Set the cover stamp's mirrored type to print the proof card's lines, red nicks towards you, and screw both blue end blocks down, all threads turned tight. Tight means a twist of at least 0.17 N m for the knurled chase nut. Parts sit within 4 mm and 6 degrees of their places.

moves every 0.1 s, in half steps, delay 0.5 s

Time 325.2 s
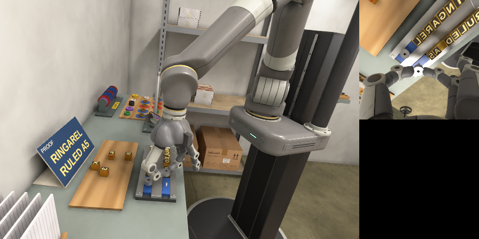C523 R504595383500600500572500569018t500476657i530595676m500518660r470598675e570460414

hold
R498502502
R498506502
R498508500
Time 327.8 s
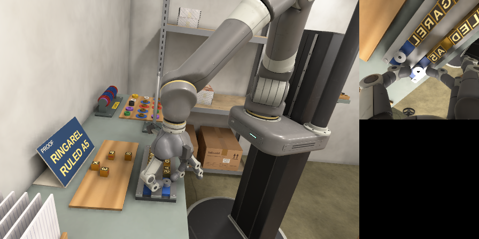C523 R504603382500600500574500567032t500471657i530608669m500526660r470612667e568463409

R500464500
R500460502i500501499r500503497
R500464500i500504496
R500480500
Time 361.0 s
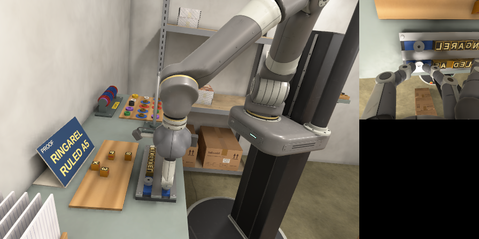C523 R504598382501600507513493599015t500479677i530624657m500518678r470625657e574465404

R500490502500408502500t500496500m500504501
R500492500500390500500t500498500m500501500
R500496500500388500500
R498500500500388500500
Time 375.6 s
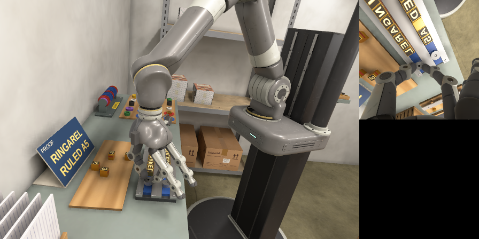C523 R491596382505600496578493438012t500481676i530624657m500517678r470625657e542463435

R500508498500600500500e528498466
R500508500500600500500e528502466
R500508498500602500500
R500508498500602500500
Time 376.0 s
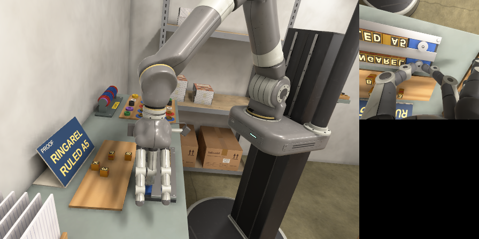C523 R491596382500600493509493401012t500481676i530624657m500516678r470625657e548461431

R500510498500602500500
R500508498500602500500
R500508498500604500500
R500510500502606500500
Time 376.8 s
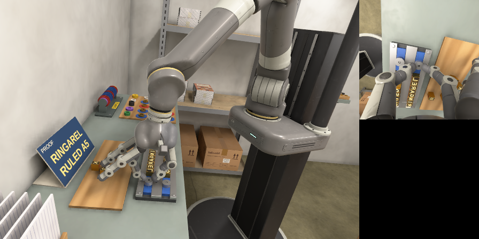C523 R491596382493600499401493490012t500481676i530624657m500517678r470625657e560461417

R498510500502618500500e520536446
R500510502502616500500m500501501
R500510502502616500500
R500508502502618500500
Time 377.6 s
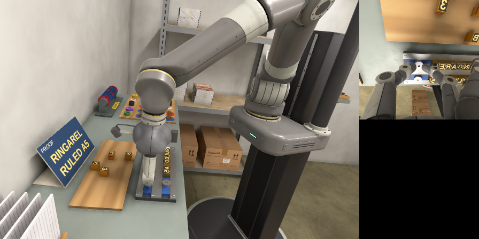C523 R491597381501600507507493600013t500481676i530624657m500517678r470625657e570472397

R502494502500390500500m500501500
R500496500500386502500m500499499
R500500498500384500500t500501500
R502500500500384500500t500501500
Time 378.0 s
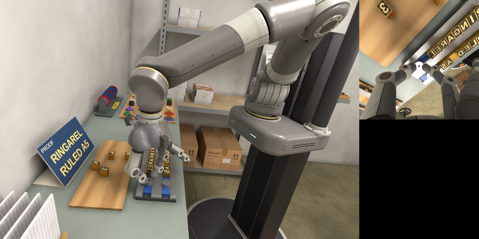C523 R491596381505600505570493571015t500480676i530624657m500518679r470625657e573479389

R502498502500386500500
R502498500500386500500
R500500500500388500500
R500500502500392500500
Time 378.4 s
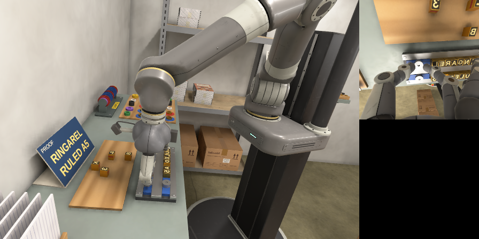C523 R491596381500600507494493600018t500478676i530624657m500520678r470625657e570472396

R502500502500394500500
R500500502500394500500
R500500502500398500500
R500500502498400500500
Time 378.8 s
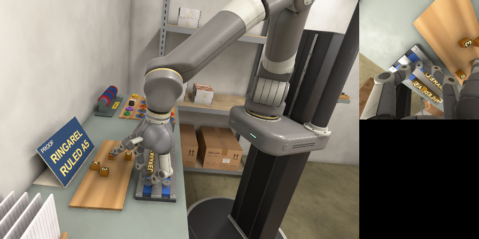C523 R491596381494600505419493558017t500479676i530624657m500519678r470625657e566465407

R500500502498402498500t500502499m500497499e477494531
R500500502500404498500t500505499i500496504m500493498r500495504
R500500500500404500500t500501500i500500501m500498500r500500501
R498500500500404500500t500503499i500497503m500496499r500497502
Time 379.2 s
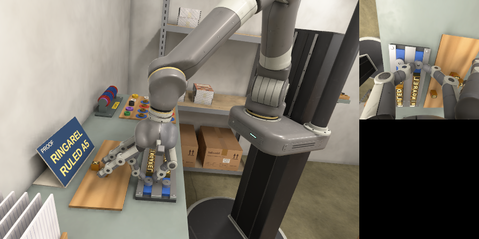C523 R491596382492600499403492479017t500479676i530624657m500519678r470625657e561461417

R498500502500406500500t500500501i500502498m500502501r500503498
R498500500500404500500i500502498
R500500500500402500500
R500500500500400498500i500503497
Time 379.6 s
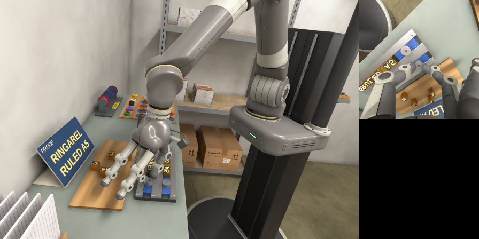C523 R491596382496600494445493417011t500481675i530623658m500515677r470622659e556460424

R498500500500398498500
R498500500500396500500
R500500500498396500500
R500500500500396500500e478510509
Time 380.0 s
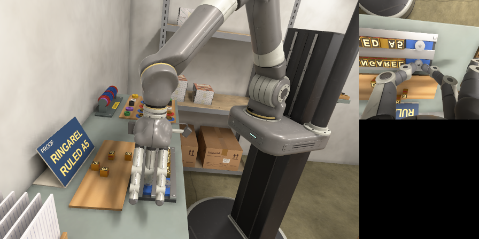C523 R491596382500600493516493402011t500482676i530623659m500516678r470625656e550460430

R498506500500394500500
R500510498500396500500
R500508500500434500500
R502506500500478500500
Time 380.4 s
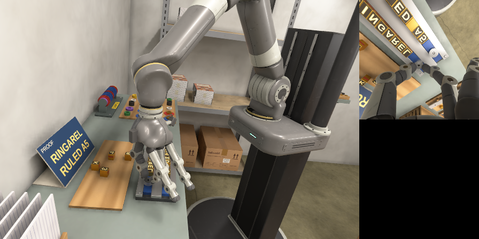C523 R491596382506600496582493443012t500481676i530622659m500516678r470625657e543462434

hold
Rt500499499
R502504500500506498500
R502506500500544498500
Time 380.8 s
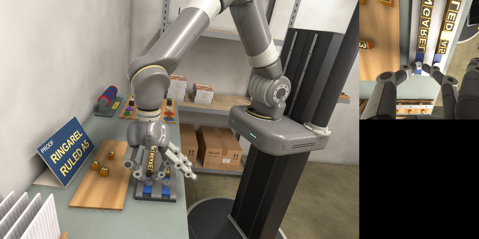C523 R491597382507600501598493517012t500482676i530622659m500517678r470625657e538465437

R502508500500588500500
R502508500500608500500i500502498m500498500
R502508500500612500500t500503499i500499500m500494498r500498502e525490480
R502506500500612500500t500504499i500496503m500493498r500494505e530490476
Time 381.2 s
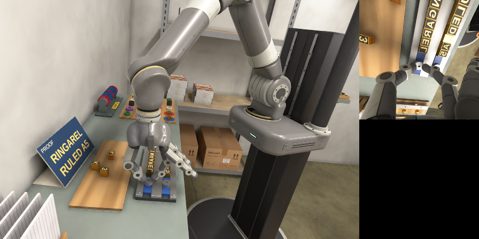C523 R491597382507600501598493521012t500481676i530622659m500517678r470625657e538465437

R502506500500610500500i500496504m500494498r500492506
R500506500500606500500i500498502r500493506
R500506500500604500500i500499501r500492506
R500506500500604500500i500498501r500492505
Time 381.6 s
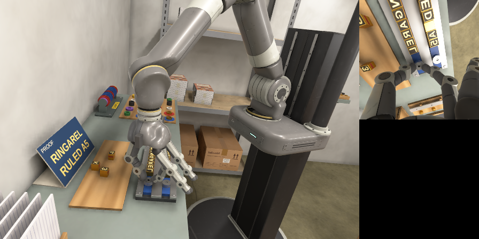C523 R491597382507600497590493458012t500481675i530622660m500516677r470625657e540464435

R500506500500604500500r500496502
R500506500500604500500r500496502
R500506500500604500500i500503498r500495503
R500508500500602500500
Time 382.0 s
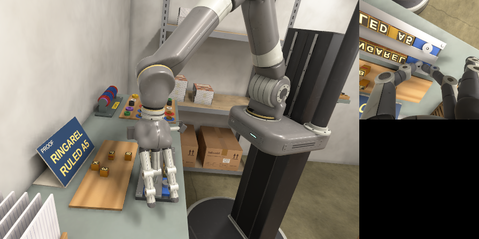C523 R491597382502600493531493405011t500481675i530616665m500516677r470617664e546461431

R500508500500602500500
R500506500500604500500e531508454
R500506500500604500500
R500508500502606500500
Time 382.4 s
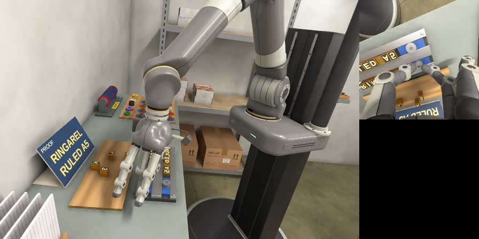C523 R491597382497600494455493411011t500481675i530608670m500516677r470609668e552460426

R500508500502608500500
R500508500502610500500
R500508500500612500500
R498508500500616500500
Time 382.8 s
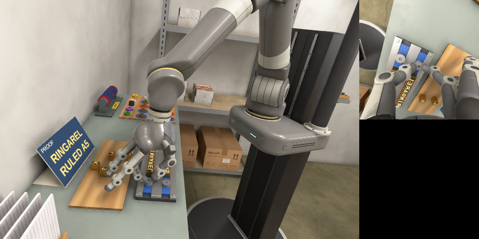C523 R491597382494600497405493468011t500481675i530613667m500516677r470605671e559461419

R500508500502618500500
R500508500502618500500
R500508502500618502500
R500508502500620502500e520544448
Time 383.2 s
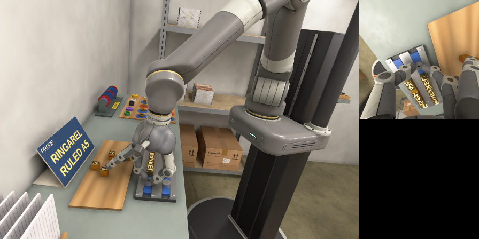C523 R491597381494600504412493547011t500481675i530613667m500516677r470605671e565464409

R500508502500620500500
R500506500500618500500
R500502500500602500500t500503499m500496499
R500498500500518500500t500501500m500498500
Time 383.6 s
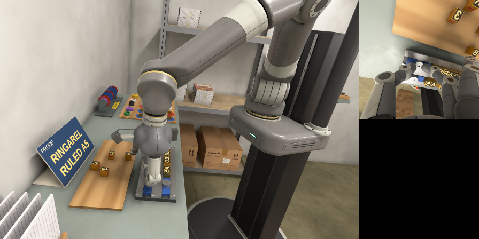C523 R491597381499600507481493598011t500481675i530613667m500516677r470605671e569471398

R500494500500430500500t500499500m500501500
R500494502500392500500
R502496500500386500500m500501500
R502498498500386500500
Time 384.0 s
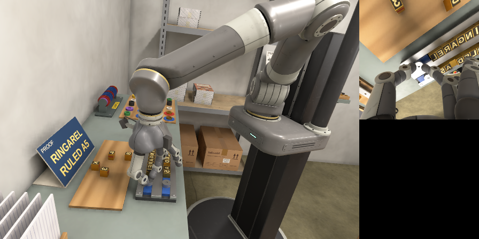C523 R491597382504600505564493576011t500481675i530613667m500516677r470605671e573479389

R500498500500384500500i500502498m500501500r500504498
R500498500500384500500i500506495m500502501r500511493
R502500500500386500500t500499501i500509493r500514490
R502500500500388500500i500510492m500502501r500513490
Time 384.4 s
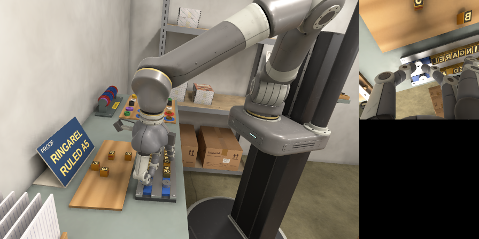C523 R491596382502600507519493598012t500481675i530613667m500516677r470605671e572476392

R500498500498390500500t500499501i500509493r500509493
R500498502498394500500r500505496
R500500502500396500500i500503497r500502498
R500500502500398500500m500501500r500501499
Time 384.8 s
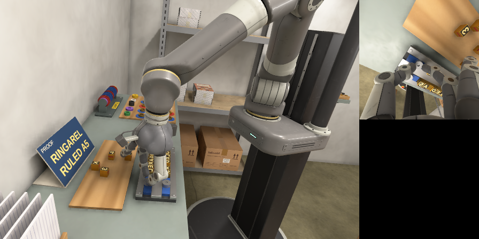C523 R491596382495600506435492575014t500480675i530614666m500517677r470612667e568468402

R500500502500400500500i500503497
R500500502500400500500t500502499i500503497m500498499e477494531
R500500500500400500500t500505498i500501499m500493498r500496503
R500500500500402498500t500501500i500503497m500499500r500500499
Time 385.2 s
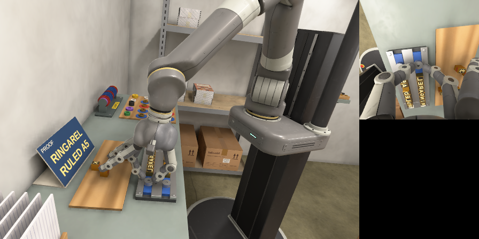C523 R491596382492600500400492501016t500479676i530622659m500518678r470623658e563462413

R498500502500402498500t500503499i500502498m500497499r500498502
R498500502500400500500t500498501i500505496m500502501r500503498
R500500502500400500500t500502500i500504497m500497500r500499501
R500500500500400500500t500504499i500499500m500493498r500494505
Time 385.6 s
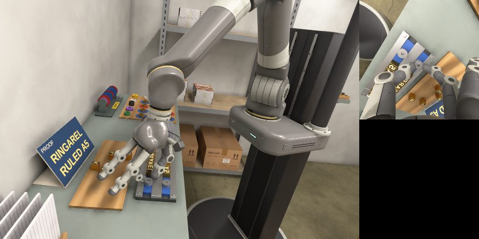C523 R491596382494600495429492430015t500480676i530621660m500518677r470624657e558460422

R498500500500400500500t500499501i500503497m500501501r500501499
R498500500500398498500t500498501e474510514
R500500500500396498500t500498501
R500502500500392500500
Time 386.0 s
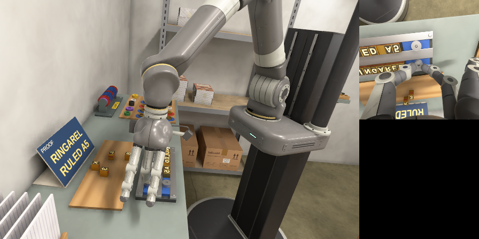C523 R491596382499600493499493400011t500481675i530621661m500516677r470624657e551460428

R498502500500390500500m500501500
R498506498500388500500
R500510498500402500500
R502508500500446500500
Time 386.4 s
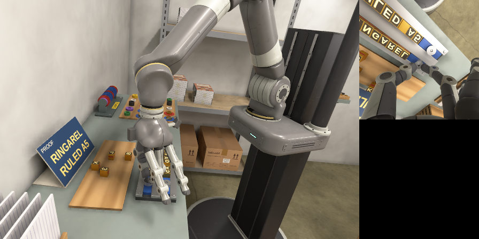C523 R491596382505600495570493429010t500482676i530624658m500515678r470624658e545462433

R502506500500484500500
hold
hold
R502506500500550498500e510498487
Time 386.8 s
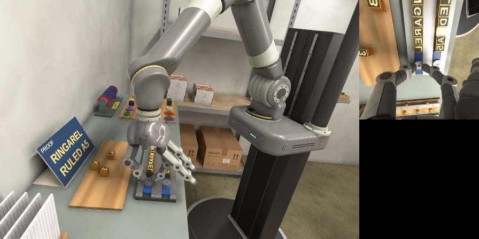C523 R491597381507600500600493506012t500481676i530624657m500516678r470624657e539464436

R502508502500598498500
R502508500500612500500
R502508500500612500500
R502508500500612500500
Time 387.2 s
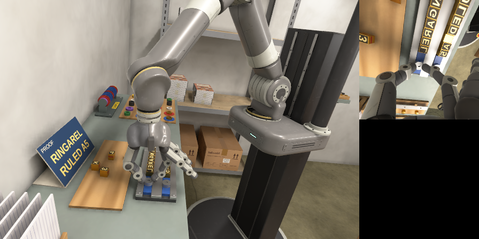C523 R491597382507600501597493522012t500481676i530624657m500517678r470624657e538465437

R502508500500610500500m500500501
R502508500500606500500
R502508498500604500500
R502508498500604500500
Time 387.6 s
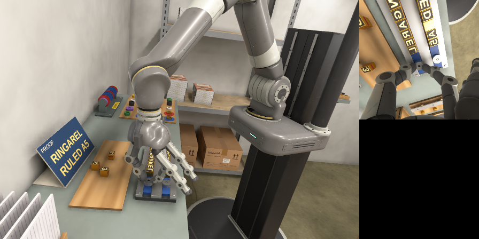C523 R491597382506600497590493456012t500481676i530624657m500517678r470624657e541464434

R502508498498604500500e529496468
R500508500498602500500
R500508498500602500500
R500508498500604500500
